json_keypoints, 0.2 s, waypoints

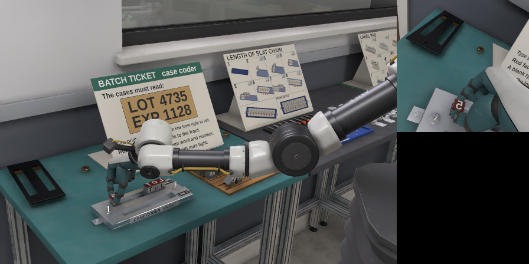R 690 -197 43, 16 15 -98, 70 -71 1, 6, tips 17 31 124, 18 59 126, 7 45 62, -10 43 56, -22 42 50. Base. Camera 335 744 637, 14 -91 -38, -98 -17 5
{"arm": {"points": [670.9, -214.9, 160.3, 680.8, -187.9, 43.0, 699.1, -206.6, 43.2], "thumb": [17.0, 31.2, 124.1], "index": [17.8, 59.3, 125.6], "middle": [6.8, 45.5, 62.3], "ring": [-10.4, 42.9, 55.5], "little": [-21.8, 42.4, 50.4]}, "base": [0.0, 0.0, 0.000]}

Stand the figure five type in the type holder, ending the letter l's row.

{"arm": {"points": [670.4, -214.8, 158.6, 682.3, -189.9, 41.4, 696.3, -204.2, 41.5], "thumb": [18.0, 41.2, 121.1], "index": [17.8, 49.3, 122.6], "middle": [6.8, 45.5, 62.2], "ring": [-10.6, 43.2, 55.2], "little": [-21.4, 42.3, 50.4]}, "base": [0.0, -0.1, 0.000]}
